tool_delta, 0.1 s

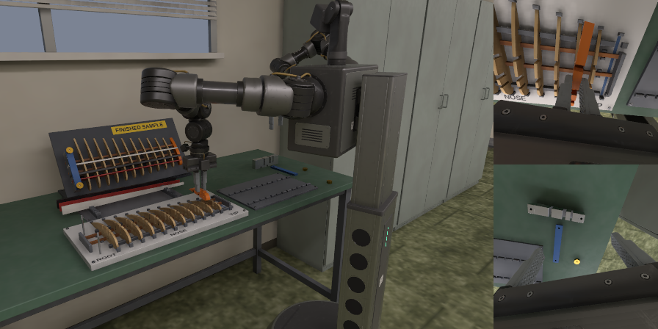R 150 354 1831, 0 100 0, 45 0 89, 110. L -164 463 1220, -1 100 -1, 84 1 55, 13. Base. Camera 1383, 0 29 96, 100 0 0

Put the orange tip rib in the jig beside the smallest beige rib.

L500553506499500491487 B500500500
